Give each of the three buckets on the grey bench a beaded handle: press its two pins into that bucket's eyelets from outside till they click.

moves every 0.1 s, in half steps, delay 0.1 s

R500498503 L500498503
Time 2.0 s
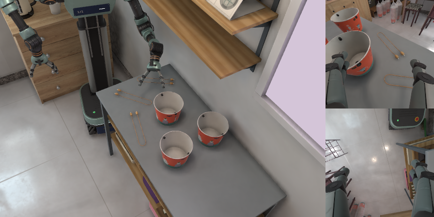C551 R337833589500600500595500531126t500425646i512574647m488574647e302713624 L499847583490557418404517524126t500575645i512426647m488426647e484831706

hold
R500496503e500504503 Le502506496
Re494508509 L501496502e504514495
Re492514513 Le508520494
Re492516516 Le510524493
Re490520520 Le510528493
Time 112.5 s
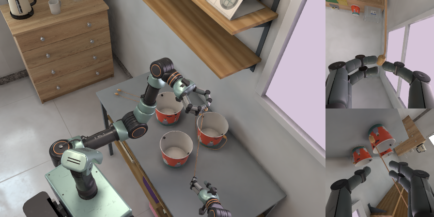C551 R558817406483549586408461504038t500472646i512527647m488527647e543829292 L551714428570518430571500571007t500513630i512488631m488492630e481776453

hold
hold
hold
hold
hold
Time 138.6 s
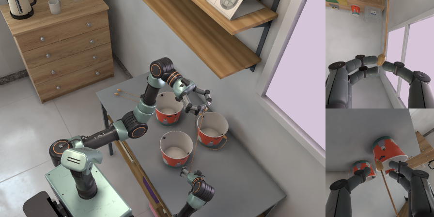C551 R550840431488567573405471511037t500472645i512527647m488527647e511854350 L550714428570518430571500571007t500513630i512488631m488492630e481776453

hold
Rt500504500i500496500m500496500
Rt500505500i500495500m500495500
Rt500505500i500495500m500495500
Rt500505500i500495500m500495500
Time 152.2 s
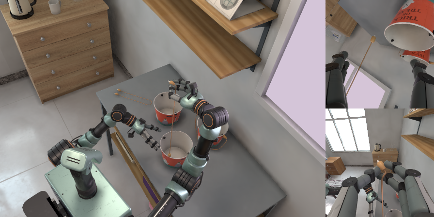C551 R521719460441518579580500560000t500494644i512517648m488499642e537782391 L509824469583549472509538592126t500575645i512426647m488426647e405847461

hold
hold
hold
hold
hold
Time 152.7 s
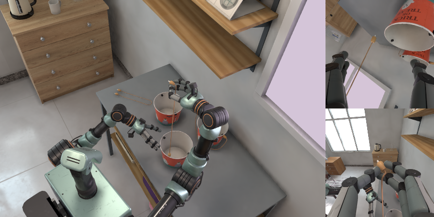C551 R521719460441518579580500560000t500494644i512517648m488499642e537782391 L509824469583549472509538592126t500575645i512426647m488426647e405847461

hold
hold
hold
hold
hold
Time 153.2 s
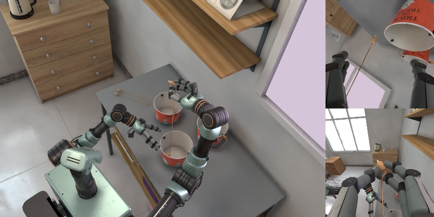C551 R521719460441518579580500560000t500494644i512517648m488499642e537782391 L509824469583549472509538592126t500575645i512426647m488426647e405847461

hold
hold
hold
hold
hold
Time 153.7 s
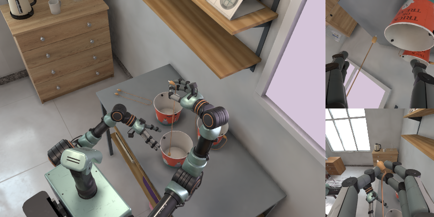C551 R521719460441518579580500560000t500494644i512517648m488499642e537782391 L509824469583549472509538592126t500575645i512426647m488426647e405847461

hold
hold
hold
hold
hold
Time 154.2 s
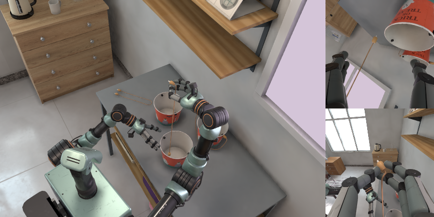C551 R521719460441518579580500560000t500494644i512517648m488499642e537782391 L509824469583549472509538592126t500575645i512426647m488426647e405847461

hold
hold
hold
hold
hold
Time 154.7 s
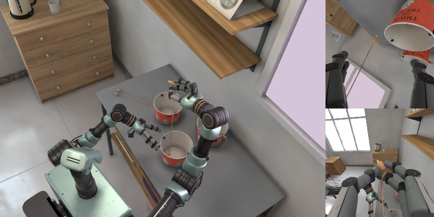C551 R521719460441518579580500560000t500494644i512517648m488499642e537782391 L509824469583549472509538592126t500575645i512426647m488426647e405847461

hold
hold
hold
hold
hold
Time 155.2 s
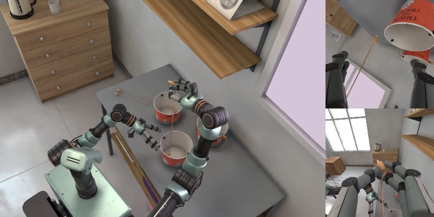C551 R521719460441518579580500560000t500494644i512517648m488499642e537782391 L509824469583549472509538592126t500575645i512426647m488426647e405847461

hold
hold
hold
hold
hold
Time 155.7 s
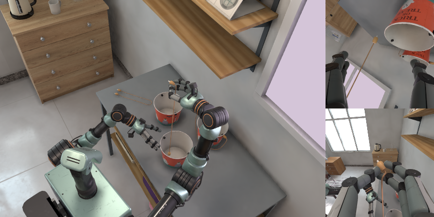C551 R521719460441518579580500560000t500494644i512517648m488499642e537782391 L509824469583549472509538592126t500575645i512426647m488426647e405847461

hold
L500500497t500496500i500503500m500504500
L502504496500502503500t500487500i500511500m500512500
L502506496501502504500i500511500m500512500
L505506496502502506500t500489500i500510500m500511500
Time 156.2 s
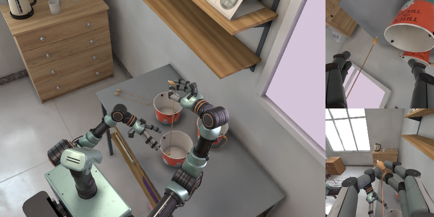C551 R521719460441518579580500560000t500494644i512517648m488499642e537782391 L509825469582550471509538592116t500567646i512434647m488434647e406847461

L505506496502504506500t500493500i500510500m500511500
L506508495502504506500t500495500i500510500m500511500
L508512494503504508500t500495500i500510500m500511500
L510512493503504510500t500494500i500510500m500511500
L511512492504504512500t500493500i500510500m500511500
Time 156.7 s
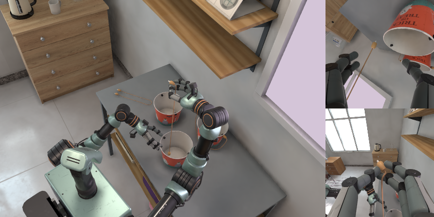C551 R521719460441518579580500560000t500494644i512517648m488499642e537782391 L511828468577555469510537592090t500556646i512448647m488450647e413849458

L513514488504506512500t500492500i500510500m500511500
L515514484501508512500t500492500i500511500m500512500
L514512482501508512500t500491500i500511500m500512500
L514510482501506512500t500491500i500512500m500511500
L514508482502506509500t500492500i500511500m500505500
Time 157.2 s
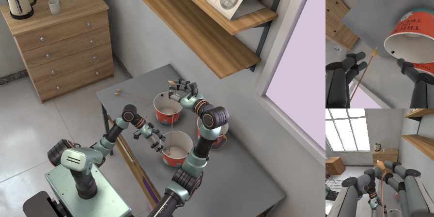C551 R521719460441518579580500560000t500494644i512517648m488499642e537782391 L515833465569564466512536592062t500544646i512464647m488467647e427850452

L514506482500504507500t500489500i500506500m500505500
L514504485501504504500t500488500i500504500
L510504487500502503500t500496499i500505499m500505499
L509504488500502503500t500487497i500513497m500512497
L507504490t500496499i500503499m500502499
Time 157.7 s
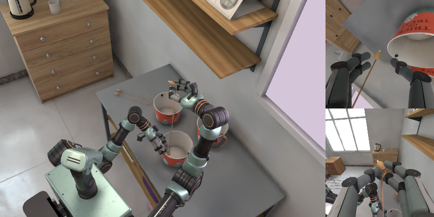C551 R521719459441518579580500560000t500494644i512517648m488499642e537782391 L518835461564567464513537592041t500532645i512474647m488474647e436850446

L507502492t500488497i500506498m500506498
L505500494t500502501i500493501m500494501
L504500495i500494501
hold
Lm500497501
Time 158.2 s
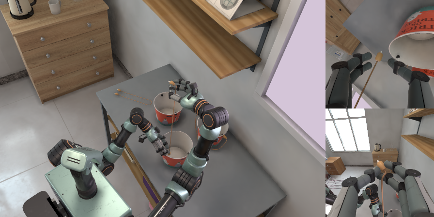C551 R521719459441518579580500560000t500494644i512517648m488499642e537782391 L520836460564568463513537592035t500526645i512475646m488475646e439850443

hold
hold
hold
hold
L502498496
hold
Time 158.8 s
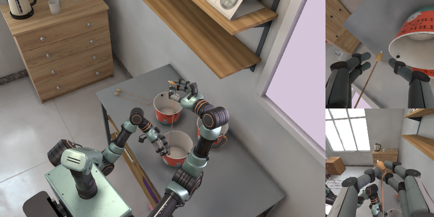C551 R521719459441518579580500560000t500494644i512517648m488499642e537782391 L520836460564568463513537592037t500528645i512473646m488473647e439850443

hold
hold
L502498496
L506500495
L510504493
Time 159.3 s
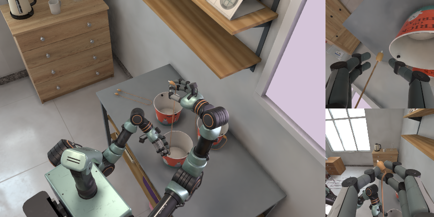C551 R521719459441518579580500560000t500494644i512517648m488499642e537782391 L521836459564568463513537592037t500528645i512473646m488473647e440850443

L512504493
L511504494
L508502494
hold
hold
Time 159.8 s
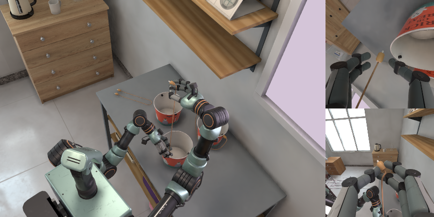C551 R522719459441518579580500560000t500494644i512517648m488499642e537782391 L524837458564568463513537592037t500528645i512473646m488473647e443850440

hold
L497498500
L498498501
hold
hold
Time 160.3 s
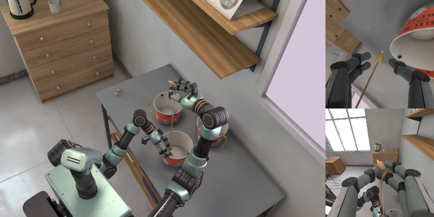C551 R521719459441518579580500560000t500494644i512517648m488499642e537782391 L524837458564568463513537592037t500528645i512473646m488473647e442850440

hold
Lt500496500i500505500m500505500
hold
Li500505500m500505500
Lt500496500i500505500m500505500
Lt500496500i500505500m500505500
Li500505500m500505500
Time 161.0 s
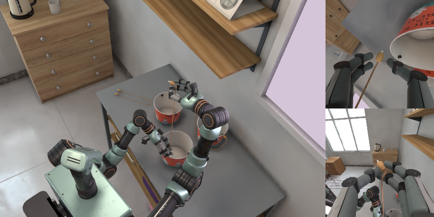C551 R521719459441518579580500560000t500494644i512517648m488499642e537782391 L524837458564568463513537592026t500522645i512479647m488479647e442850440

Lt500496501i500505500m500505500
Lt500496501i500505500m500505500
Lt500496500i500505500m500505500
Lt500495500i500505500m500505500
Lt500494500i500504500m500504500
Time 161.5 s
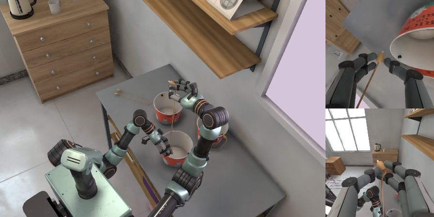C551 R521719459441518579580500560000t500494644i512517648m488499642e537782391 L524837458564568463513537592013t500517646i512487647m488486647e442850440

Lt500497500i500501500m500501500
Lt500498499i500503499m500502499
Lt500495497i500506497m500504498
Lt500493496i500508496m500506497
Li500507497
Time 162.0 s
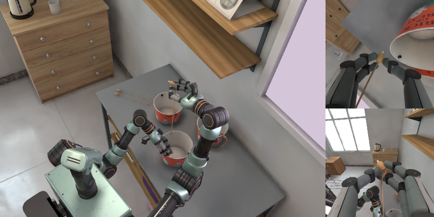C551 R521719459441518579580500560000t500494644i512517648m488499642e537782391 L524837458564568463513537592007t500513645i512488647m488491646e442850440

Lt500493497i500507498m500504499
Lm500502500
hold
Li500508497
hold
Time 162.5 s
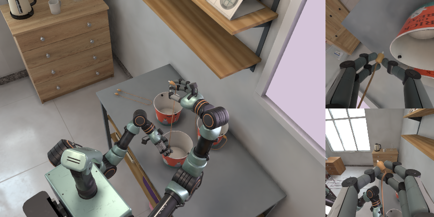C551 R521719459441518579580500560000t500494644i512517648m488499642e537782391 L524837458564568463513537592004t500512644i512487647m488495644e442850440

hold
hold
hold
hold
hold
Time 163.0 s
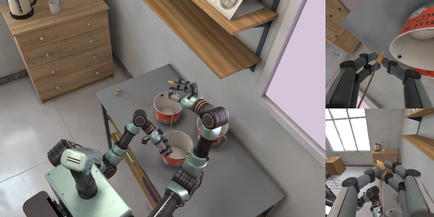C551 R521719459441518579580500560000t500494644i512517648m488499642e537782391 L524837458564568463513537592004t500512644i512487647m488495644e442850440

hold
hold
hold
hold
hold
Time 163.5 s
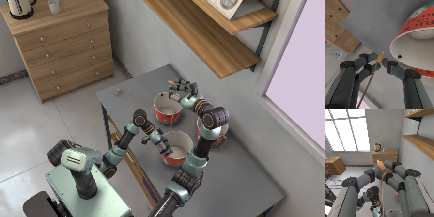C551 R521719459441518579580500560000t500494644i512517648m488499642e537782391 L524837458564568463513537592004t500512644i512487647m488495644e442850440

hold
hold
hold
Lt500488495i500513495m500505498
Lt500477488i500521490m500513493
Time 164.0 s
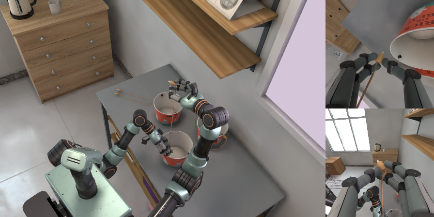C551 R521719459441518579580500560000t500494644i512517648m488499642e537782391 L524837458564568463513537592004t500512644i512487647m488495644e442850440

Lt500470481i500528486m500519489
Lt500471481i500529485
hold
hold
Lm500511494
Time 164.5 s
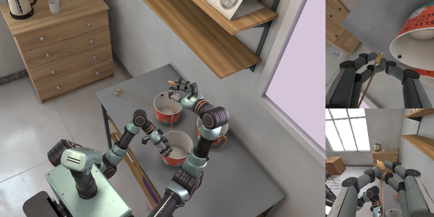C551 R521719459441518579580500560000t500494644i512517648m488499642e537782391 L524837458564568463513537592000t500508643i512486647m488503640e442850440

hold
hold
hold
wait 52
R522524489501504502500 L494498502
R547552479501508504500 L487496510
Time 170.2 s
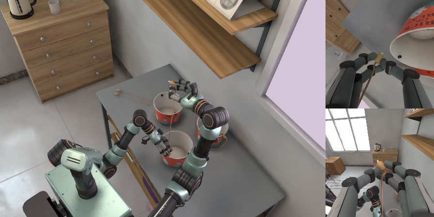C551 R521719459441518579580500560000t500494644i512517648m488499642e537782391 L524837458564568463513537592000t500508643i512486647m488504640e442850440

R564576472500510507500 L484496515502498499500
R567596466499512506500 L478494521503496498500
R558606464497512502500 L472496526502496499500
R548610461494510502500 L466498528500494497500
R537612462492510499500t500514493i500479492m500497499 L463500531500492497500
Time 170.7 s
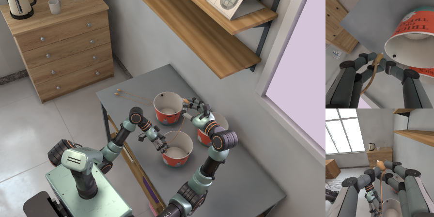C551 R538741452448516584586504552000t500494644i512517648m488499642e543804381 L519837464565568466512536593000t500508643i512486647m488504640e435851447

R527616462489510498500t500517491i500476490m500495498 L458502534500488497500
R518620461488508497500 L455500534499486498500
R511622459486506495500t500513493i500479492m500498499 L451500532496484501500
R503618458484506495500t500514493m500498499 L447500530491480502500
R496622458481504494500t500513493 L443498528487474502500
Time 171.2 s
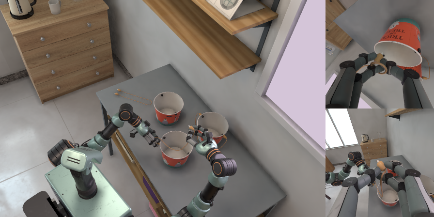C551 R545774442456525586590507543000t500494644i512517649m488499642e541828364 L508837473569567473501537593000t500508643i512486647m488504640e415849458

R489618458481502494500t500514493i500478491 L444496519478468504500
R486620458480502493500t500513493 L444496512470462507500
R484616459480502493500t500512494i500479492m500499500 L447496503458454511500
R485606464478500494500t500514493i500478491m500497499 L452496493445446514500
R490594470479500496500t500513493m500498499 L462498489436440515500
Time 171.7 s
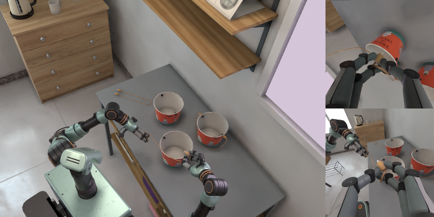C551 R543808431461542582592509539000t500494644i512517649m488499642e532845347 L493837478573566481469557577000t500508643i512486647m488504640e383834469

R492574479484500495500t500514492m500497498 L472498489436438515500
R498560487486500495500t500513493i500479492m500499499 L483500490436440515500
R501552492486500498500t500513494 L488504494434438515500
R504542499489500498500 L492504499434438515500
R507538502492500499500 L494504505435440514500
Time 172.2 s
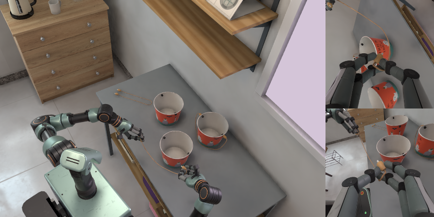C551 R541829426463556574592512537000t500494644i512517649m488499642e523851342 L486837476573566483434575504000t500507642i512486648m488505640e366814475

R512534509492500499500 L497504512435438514500
R515530514492500499500 L500506520436436511500
R518526521493500500500 L503508530437434510500
R525526529494500499500 L506510541437434510500
R533526540494500499500 L513514553437436510500
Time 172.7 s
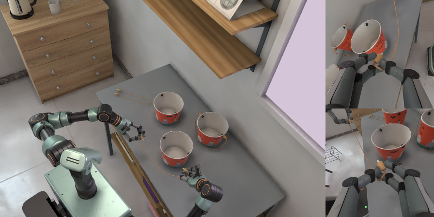C551 R545838430463561570592515536000t500494644i512517649m488499642e521851346 L486839482574565487448545427000t500507642i512485648m488505640e365812475

R540526553 L521520564439438509500
R545526563497500500500t500514492i500478491m500497499 L534526562449454506500
R549524571497498500500t500519489i500474489m500493497 L545528553456470505500
R544520565498498497500t500522486i500471486m500490495 L552526536468486504500
R537516552t500525484i500468485m500489494 L553520520482500503500
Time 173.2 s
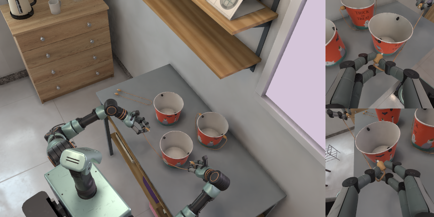C551 R556846446462564566591516537000t500494644i512517649m488499642e525844360 L494846498575565488489494401000t500506642i512485648m488506640e384835470

R527510539t500527481i500466483m500487492 L544512509491504502500
R519506528499500498500t500528480i500465482m500487492 L534506505497506500500t500479488i500529486m500506497
R510502513t500526482i500466483m500488493 L516502501500504500500t500484492i500525489m500502499
Rt500521487i500470486m500492496 L504498499t500489495i500520491m500498501
Rt500516492i500475490m500497499 Lt500491496i500519492m500497501
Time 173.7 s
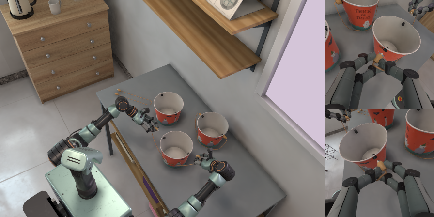C551 R563850456462566565591516538000t500495643i512517649m488497641e529836367 L505850501574564479487484402000t500506642i512485648m488506640e404842468

Rt500511495i500479492m500500501
Lm500498501
Rm500499499
hold
R502496496
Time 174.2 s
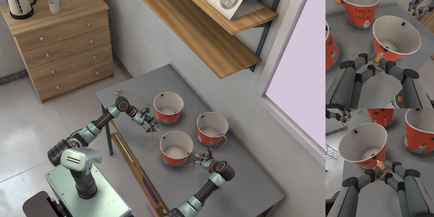C551 R563850456462566565591516537000t500494644i512517649m488498642e529837367 L505850502574564480487484402000t500507643i512485648m488504640e404842468

hold
hold
R498498497
hold
R497502500 L499500496500498500500
R495512504 L502510493498496501500
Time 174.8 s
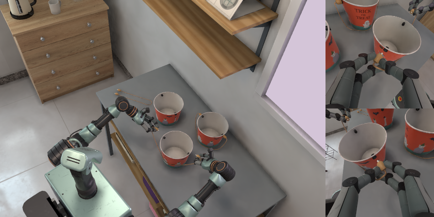C551 R563850456462566565591515537000t500494644i512517649m488499642e529837367 L505850502574564480487484402000t500507643i512485648m488504640e404842468

R489524506 L509520488497496502500
R484534509501500502500 L514530485497494502500
R481534512 L517530482497494502500
R481524512 L515522484
R484514509 L513512488
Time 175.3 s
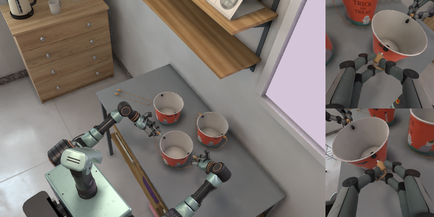C551 R560857459462565566591516538000t500494644i512517649m488499642e526838368 L508857498573565481492481402000t500507643i512485648m488504640e407846463

R489506506 L510506490
R492500503 L505500494500500500500
hold
hold
hold
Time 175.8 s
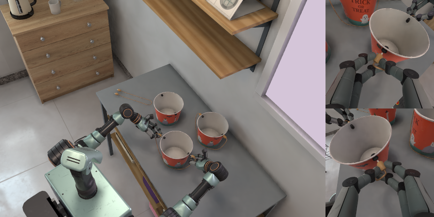C551 R558859461462565566591516537000t500494644i512517649m488499642e524839369 L510858497573565481492481402000t500507643i512485648m488504640e409848461

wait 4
R498496497 L502496496
R496494498500498500500 L504496495499500498500
L504496495
R496496501 L504498495
R493498500 L504498495
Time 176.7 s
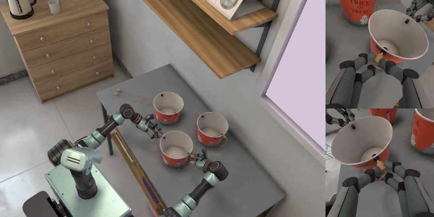C551 R558858461461565565591516538000t500494644i512517649m488499642e524839369 L511858496574565481492480402000t500507643i512485648m488504640e410848460

R493498500 L505498494
R494498502 L504498492
R494498502 L504498492
R496498501
Lt500488495i500521492m500500501
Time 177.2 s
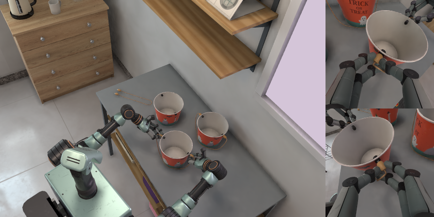C551 R556858462461565565591516538000t500494644i512517649m488499642e523839370 L512858495574565481492480402000t500507643i512484648m488504640e411848459

L500498497t500489495i500520492m500499501
Lt500490495
Rt500513493i500478491 Lt500489495
hold
Rt500516491i500476490m500495498 L502498499
Rt500519489i500473488m500493497
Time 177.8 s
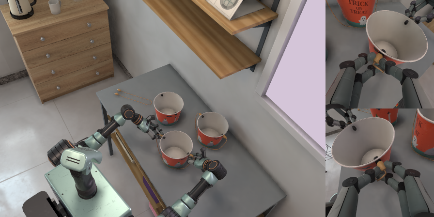C551 R556858462461565565591516538000t500494644i512517649m488499642e523839370 L512858495574565481492480402000t500506643i512484649m488504641e411848459

hold
Rt500513494i500478492m500499500
Rt500516491i500476490m500497498
Rt500519489i500473488m500494497
Rt500523486i500470486m500491495
Rt500527482i500467483m500488493 L502500496
R497498500t500529479i500464481m500486491 L504500495
R496500501t500528480 L505498494t500488494i500522491m500501500
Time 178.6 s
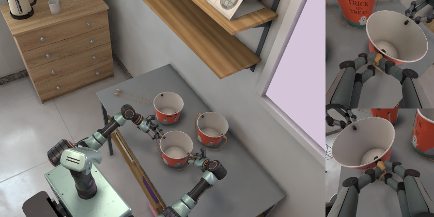C551 R556858462461565565591516538000t500495644i512517649m488497641e523839370 L512858495574565481492480402000t500506643i512484649m488504641e412848459

R494500502m500487492 L505498494t500485492i500525490m500504499
R492500503 L505498494t500482489i500528488m500506497
L507500492t500479487i500530486m500508495
R491500504 L508500491t500476485i500533484m500510494
R489500506 Lt500475483i500536482m500512493
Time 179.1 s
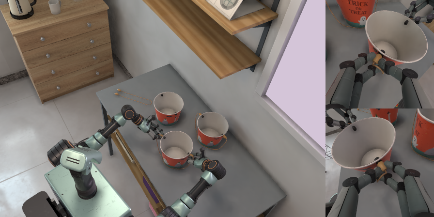C551 R556858462462565565591516538000t500496643i512517649m488496641e522839370 L513858495574565481492480402000t500505642i512484649m488505641e412849459

R489500506 L510500493t500475483
R488500507 L511500492
L510500490
R488500507 L512500489
R486500508
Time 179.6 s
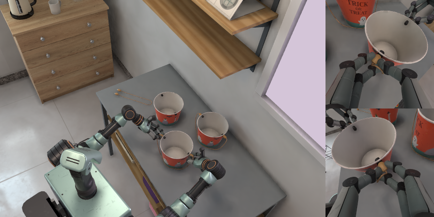C551 R555858462462566565592515537000t500497642i512518649m488496641e522839370 L513858494574565482493481402000t500503641i512483649m488505641e413849458

R484500509 L512500489
L512500489
R486500511 L513500490
R486500511 L513502490
L514502489
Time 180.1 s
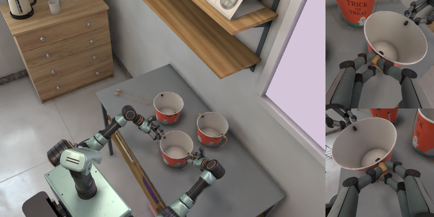C551 R555858463463566566592515537000t500497642i512518649m488497641e521839370 L514858494574565482493481402000t500502641i512483649m488505641e414849458

R484500512
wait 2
Lt500479486
hold
R486500508 L510502493
R491500504 L504502495
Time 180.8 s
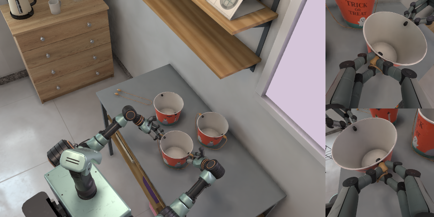C551 R555858463463566566592515537000t500498641i512518649m488497641e521839371 L514857494574565482493481402000t500501640i512483649m488505640e414849458

R495500504 L500502497
R498500501 L500502500
L498502501
R497500500
hold
